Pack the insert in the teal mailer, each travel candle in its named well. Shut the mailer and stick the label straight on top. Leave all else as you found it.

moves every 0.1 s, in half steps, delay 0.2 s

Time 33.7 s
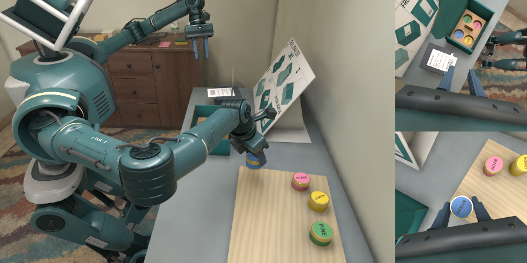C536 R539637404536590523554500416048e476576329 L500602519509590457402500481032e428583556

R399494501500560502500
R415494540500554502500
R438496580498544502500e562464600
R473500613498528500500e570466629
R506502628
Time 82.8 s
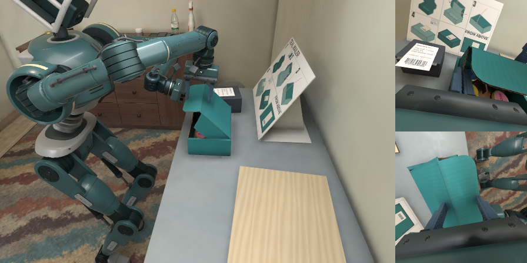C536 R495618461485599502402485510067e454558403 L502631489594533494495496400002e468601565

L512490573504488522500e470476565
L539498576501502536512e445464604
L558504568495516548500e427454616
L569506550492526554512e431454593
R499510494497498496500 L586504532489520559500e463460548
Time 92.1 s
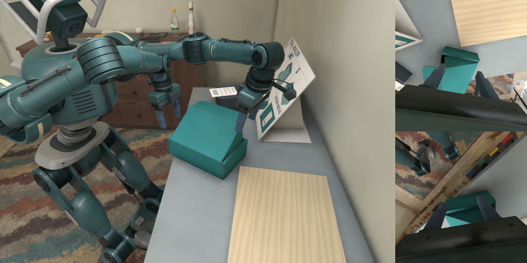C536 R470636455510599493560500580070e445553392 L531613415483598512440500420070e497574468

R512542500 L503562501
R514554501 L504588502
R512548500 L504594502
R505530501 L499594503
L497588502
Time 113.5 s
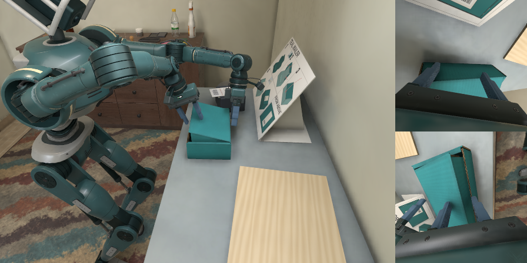C536 R491636456532595498406532506047e453555390 L529643466488594467493466406093e474596526

R488526502502500532500 L502444532494500489500
R490530502502498524500e512524508 L501470516
R492530501501498518500
R496522499 L500500500
hold
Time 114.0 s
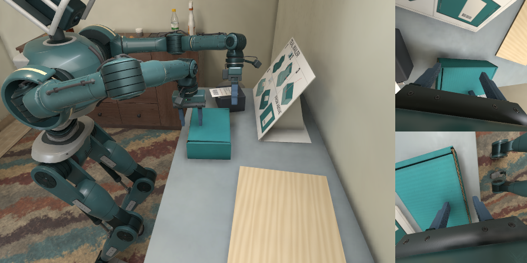C536 R489641456503600500400503506053e456563391 L529629475497593463491463408090e473592541

hold
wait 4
L502502498
hold
hold
hold
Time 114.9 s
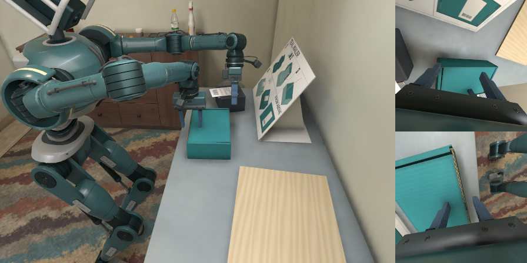C536 R489642456501600500400501506052e457564391 L529629475496593463491463408090e473592540

R498488500 L494498521510508488495
R498466500 L485496543520516476486e489486551
R500442500 L477492565532524462500e482474572
R500434500 L471492576539530454489
R500440500 L470492583542534452500
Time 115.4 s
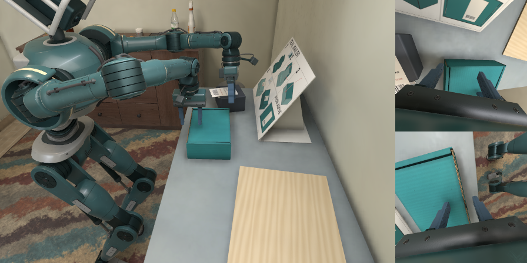C536 R488638456500600500400500506052e456563391 L528629480505596472480473406076e472590545

R500454500 L470490583544536450491
R500474500 L469492577544536450500
L470494568544534450492
L472498560544534451500
L471500552544534450493
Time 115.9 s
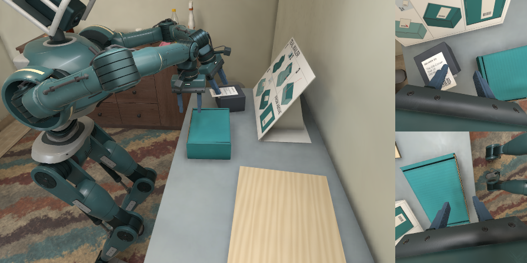C536 R488626456500600500400500506052e454558390 L520627501545589501450526417054e464585566

L469502544544534450500
L468506538544534450494
L469508532544534450500e464514539
R504498499500500500486 L468510526544534450495
R526490499 L467510518542534450500
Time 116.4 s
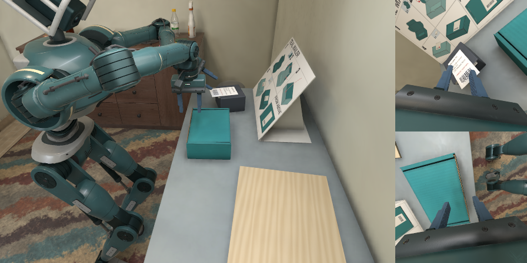C536 R489626456500600500400500506052e454558390 L512627514582557511453576454038e454587580

R553478499500500500467 L468514512540532452497
R579466500 L473512509533526459500
R591460500500500500470 L478508504525520469500
R583464499 L488502502513512483500
R563472499 L498500500
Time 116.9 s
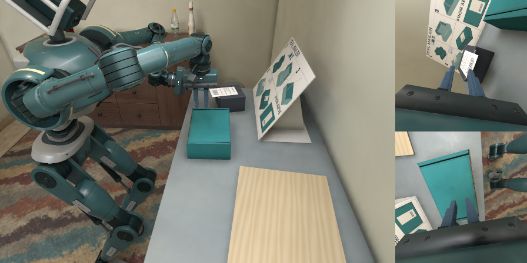C536 R501621456500600500400500506016e455559394 L503630518598518498482598494030e444593588

R535484500
hold
R502500500 L500500500
hold
hold
hold
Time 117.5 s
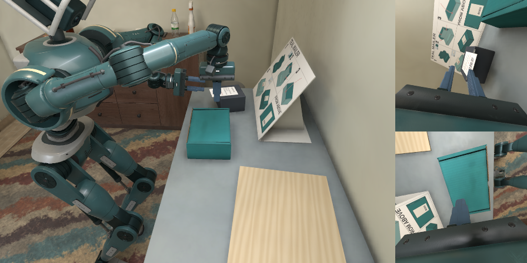C536 R512616456500600500400500506000e458561403 L502630517599514495486599498030e442595589

L510522498501498494497
L520542496500498490495
L528548495502498489496e530526472
L532536496503498491495e528514475
L536520498501498494500
L536510500
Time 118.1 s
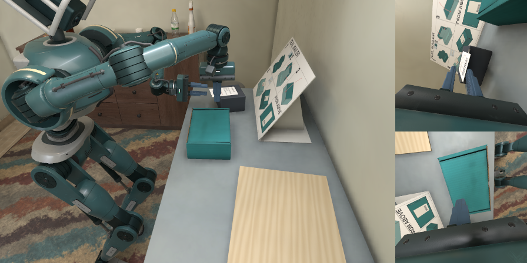C536 R512616456500600500400500506000e458561403 L506637517600508497492600499024e446599586

L524502500
L508500501500500500500
hold
L500500500500500500495
L500500500
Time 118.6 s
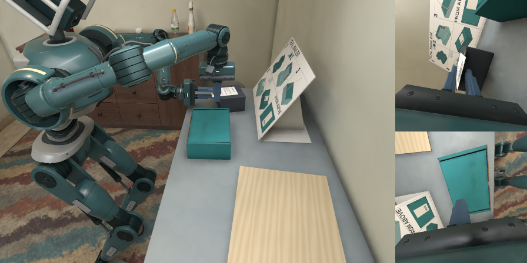C536 R512616456500600500400500506000e458561403 L513640517600505497495600499020e449600583

L500500500500500500495
L500500500500500500495
hold
L500500500500500500497
hold
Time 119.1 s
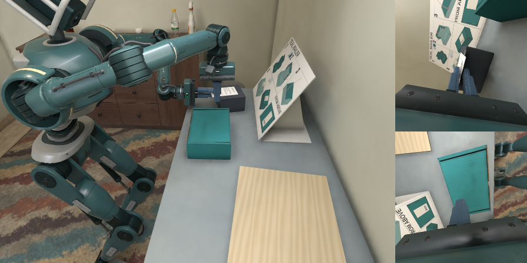C536 R512616456500600500400500506000e458561403 L513640517600505497495600499010e449600583

L500500500500500500497
hold
hold
L500476502
L502450500
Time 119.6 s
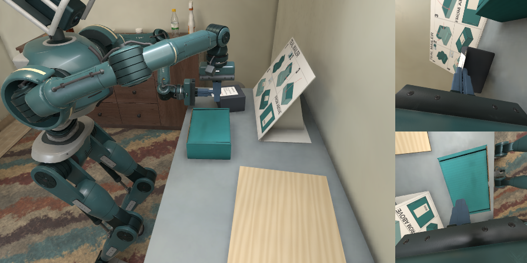C536 R512616455500600500400500506000e458560403 L513640517600505498495600499000e449600583

L504430491
L504434475500504500500e506468499
L505452438500508500500e535482467
L505474402500512500500e560494440
L501492378500514500500e572512414
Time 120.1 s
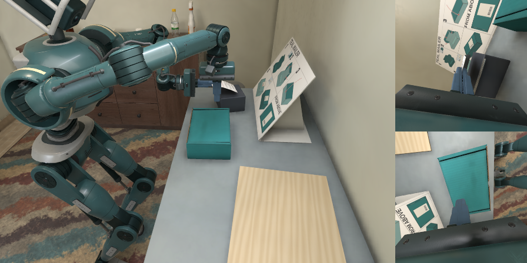C536 R512616456500600500400500506000e458560403 L514626513600505496495600499000e448594584

L491498370500516498500e569514406
L469504371500516500500e558524402
L452508377500516500500e548528402
L439510385500514500500e539530402
L435508396500514500500e530528405
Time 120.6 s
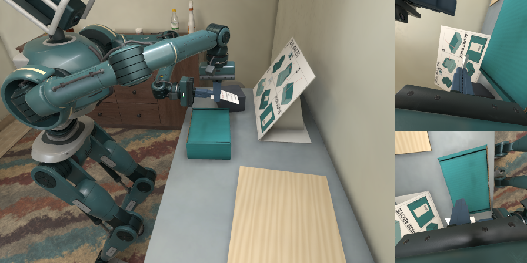C536 R512616456500600500400500506000e458560403 L510625481598505483495600500000e465596563

L442508415500512500500e518526420
L457506439500508500500e509522439
L478504467e506508466
L492502489500502500500e502502489
L500500500
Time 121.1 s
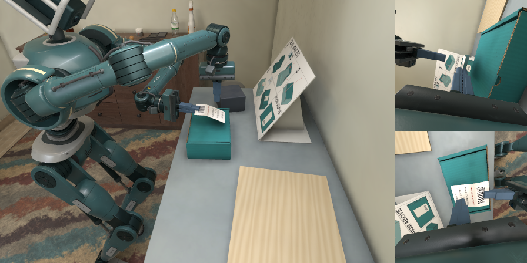C536 R512616456500600500400500506000e458560403 L496627459596505473495600500000e472604541

hold
hold
hold
R506526499 L502518498501498506500
R510552500 L501534494500494512500
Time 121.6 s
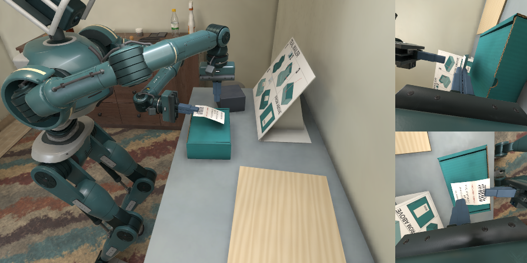C536 R512616456500600500400500506000e458560403 L496627458596505473495600500000e472604540

R514570500 L501538494502494520500
R514574498 L502530498502496524500
R508568499e509528503 L502524500502498524500
R504558499e506522501 L500518500502500520500
R502546500e504518501 L500510500500502512500
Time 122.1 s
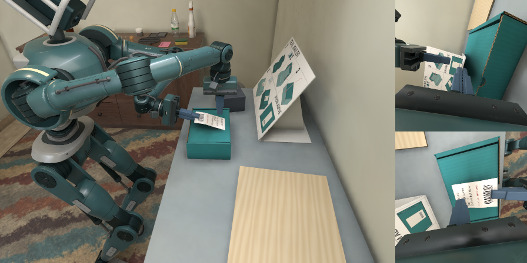C536 R515631455500600500400500506000e460567404 L496634458595520477480598501000e471607538

R502540500
R500532500 L500500500500500502500
R500526500
R500516500
L500500500500500500513
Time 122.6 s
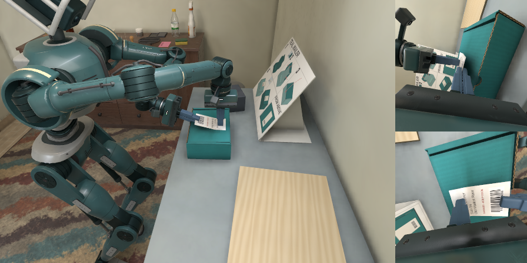C536 R515641455500600500400500506000e461572404 L496636458593527476472596502000e471608540

hold
hold
hold
L498500500
L486496502
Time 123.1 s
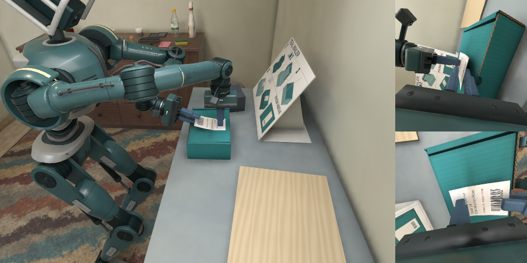C536 R515641455501600500400501506000e461573404 L496636458593527477473596502013e471608539

L475490507500500500503
L467486508e501498492
R500510500 L465484508500500500508e503496491
R500498500 L465482508e503496491
R496488499 L469484510
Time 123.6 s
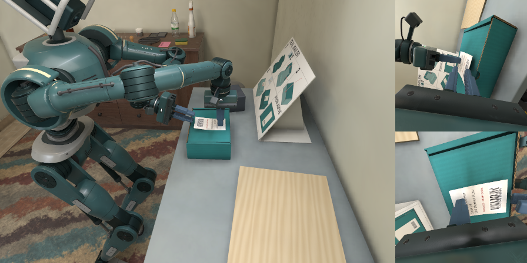C536 R515641455501600500400501506000e461573404 L490634459593527476473596502020e471608539

R480486502 L481488505
R462490503 L492496501
R456496502
R460500501
R476508502
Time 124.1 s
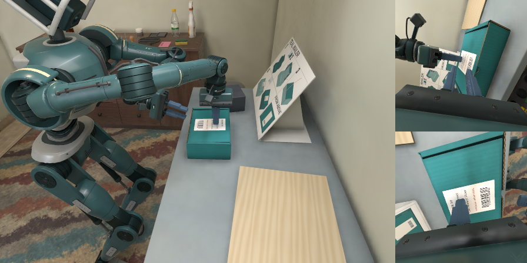C536 R511639456500600500400500506000e461570401 L485631460593527476472596502022e471607538

R492514501
R500518500
R500516500
R500510500
R500508500
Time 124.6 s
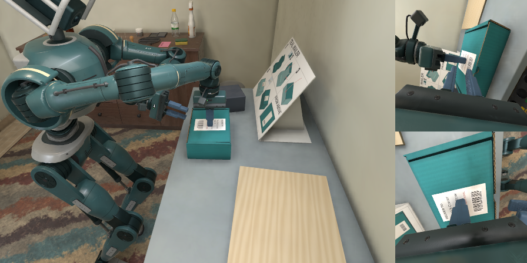C536 R506642456500600500400500506000e460569398 L485631460593527476472596502022e471607538

R500496500
R496484501
R480484502
R462492503
R456498502
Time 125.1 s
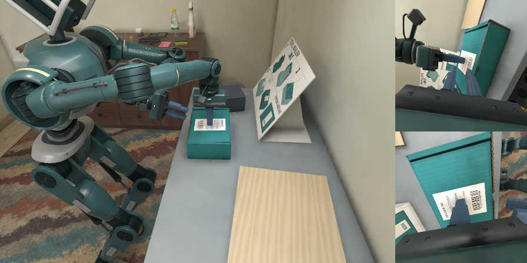C536 R505640456500600500400500506000e460569398 L485631460593527477472596502022e471607538

R460500503
R476508502
R490514500
R500518498
R502518500
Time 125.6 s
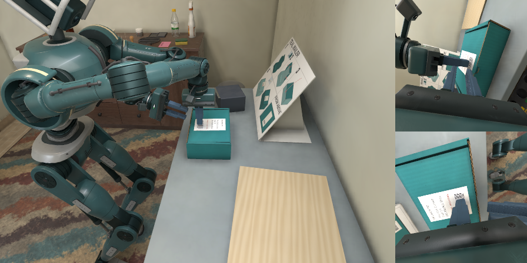C536 R496640457500600500400500506000e458566394 L485631460593527476473596502022e471607538

hold
hold
hold
R500486500
R502458502500500502517e492474501 L502496500500500498511
R514424501 L502474500498500490500
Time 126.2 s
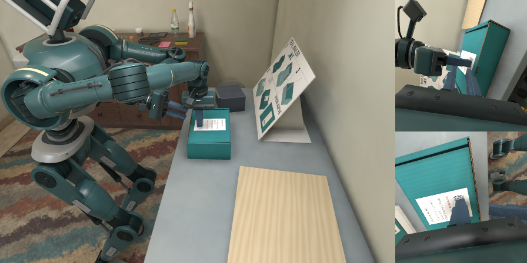C536 R496642456501600500400501506000e458567394 L485631460593527477473596502022e471607538

R528408499500500500540 L502448500499500482522
R542406497500500500533 L506424499497500474500
R546414498500500500538 L508414499496500468518e510454490
R540430499 L506422499497500472500e508456490
R530450499 L504440499498500478500e507462495
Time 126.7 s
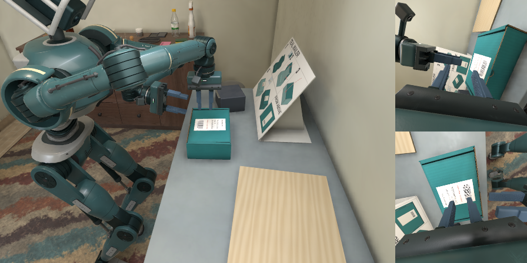C536 R503622456500600500400500506032e456560396 L486619460596513476487599501054e473603537

R518474497 L504466499e502482498
L502488500
hold
L500502502500500498500
hold
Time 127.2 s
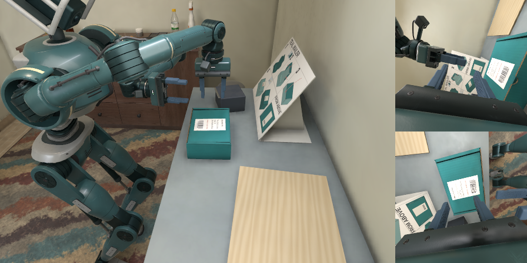C536 R508612456500600500400500506056e456557401 L487608460597500476500600499060e474596535

L500500500
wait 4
L500498500
hold
hold
hold
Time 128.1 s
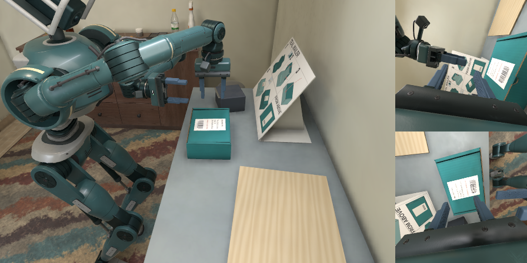C536 R508613456500600500400500507056e456557401 L487608460597499476500600499060e474596535

hold
hold
hold
hold
hold
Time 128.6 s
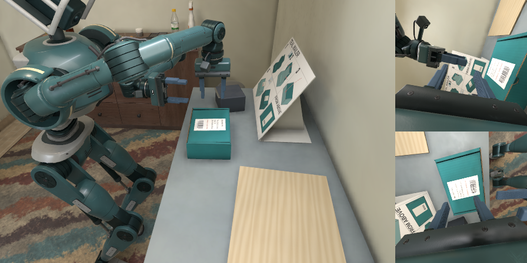C536 R508613456500600500400500507056e456557401 L487608460597499476500600499060e474596535

hold
hold
hold
hold
hold
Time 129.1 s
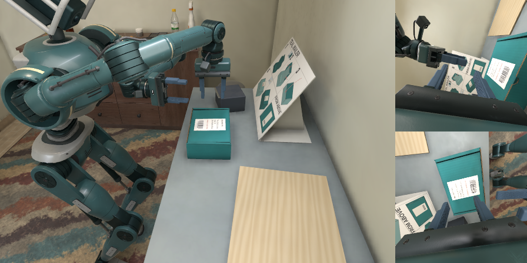C536 R508613456500600500400500507056e456557401 L487608460597499476500600499060e474596535

done
